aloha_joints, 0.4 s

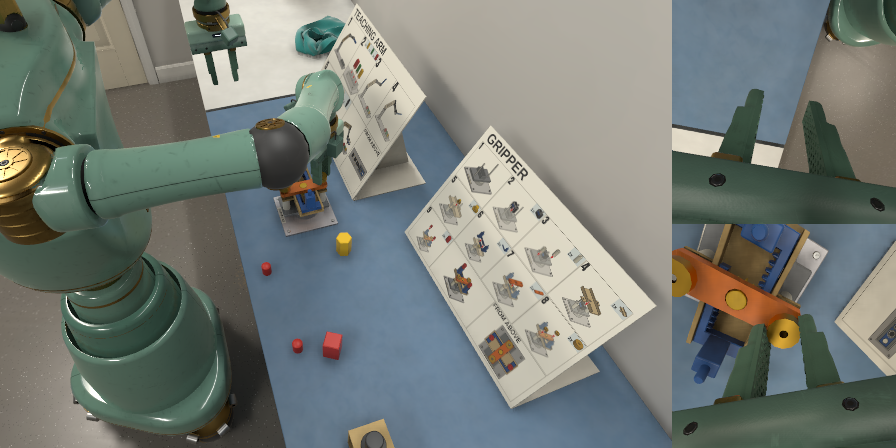R joints 102 10 -110 78 -107 85 -89, 525 -31 110, -1 0 -100, 75 66 -1, 24. L joints 105 48 -84 130 140 -118 33, 373 174 259, 0 1 -100, -100 0 0, 33. Torso joints 288. Base. Camera 316 -755 847, 20 61 -77, 95 -31 0
[1.839, 0.830, -1.460, 2.267, 2.439, -2.068, 0.573, 0.30, 1.774, 0.176, -1.928, 1.365, -1.876, 1.475, -1.560, 0.22, 0.288, 0.000, 0.000, 0.000]

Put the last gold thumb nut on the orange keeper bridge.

[1.838, 0.831, -1.460, 2.265, 2.439, -2.068, 0.571, 0.30, 1.766, 0.169, -1.933, 1.355, -1.879, 1.473, -1.560, 0.13, 0.288, 0.000, 0.000, 0.000]
